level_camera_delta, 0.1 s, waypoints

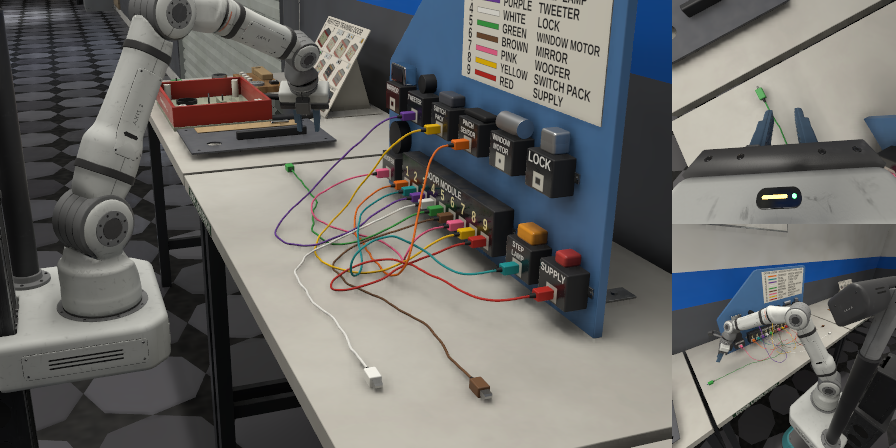R -70 470 1972, 5 85 52, 99 0 -10, 30. Base. Camera 604, 0 34 94, 100 1 0

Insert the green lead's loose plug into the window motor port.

R485512523500490500500 B500500500
